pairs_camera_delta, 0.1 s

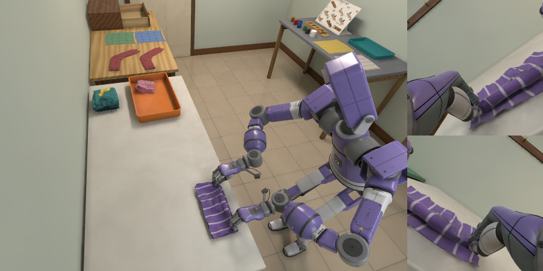R 63 232 1187, -57 69 45, -76 -23 -61, 0, tips 14 39 125, 21 50 126, 4 50 125, -12 48 122. L 126 379 1048, -57 69 45, 76 23 61, 0, tips 15 -39 125, 21 -51 126, 4 -50 124, -13 -47 122. Base. Camera 1034, 5 -70 -71

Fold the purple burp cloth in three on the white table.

R: position x=+1 y=-1 z=+1 rotation rx=+0.1 ry=-0.2 rz=+0.2 thumb thumb_x=+5 thumb_y=+35 thumb_z=-18 index index_x=-2 index_y=-22 index_z=-11 middle middle_x=+1 middle_y=-10 middle_z=-6 ring ring_x=+0 ring_y=+1 ring_z=+0 | L: position x=+0 y=-1 z=+0 thumb thumb_x=+4 thumb_y=-35 thumb_z=-18 index index_x=-3 index_y=+22 index_z=-10 middle middle_x=+0 middle_y=+8 middle_z=-4 ring ring_x=+0 ring_y=+0 ring_z=+0 | base forward=+0 left=+0 turn_left=+0.0
